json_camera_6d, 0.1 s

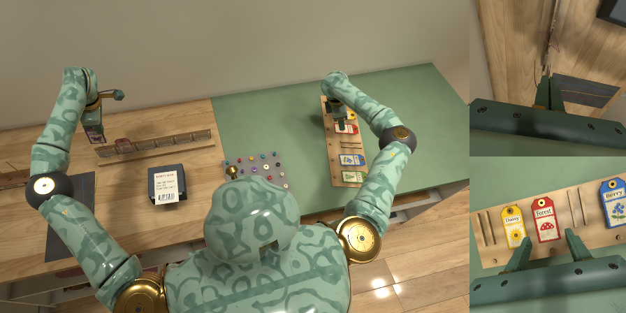R 415 -141 1131, 39 49 78, -5 86 -51, 59. L -432 -88 925, -15 49 86, 21 86 -46, 1. Base. Camera 964, 2 -51 -86
{"right": {"position": [0.415, -0.141, 1.131], "rotation": [0.921, -0.156, -0.356, -0.051, 0.860, -0.507], "gripper": 0.059}, "left": {"position": [-0.432, -0.088, 0.925], "rotation": [0.966, -0.109, 0.236, 0.210, 0.863, -0.460], "gripper": 0.001}, "base": [0.000, 0.000, 0.000]}

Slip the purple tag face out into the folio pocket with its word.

{"right": {"position": [0.414, -0.142, 1.131], "rotation": [0.921, -0.155, -0.356, -0.051, 0.860, -0.507], "gripper": 0.059}, "left": {"position": [-0.427, -0.079, 0.946], "rotation": [0.945, -0.057, 0.321, 0.205, 0.870, -0.448], "gripper": 0.000}, "base": [0.000, 0.000, 0.000]}
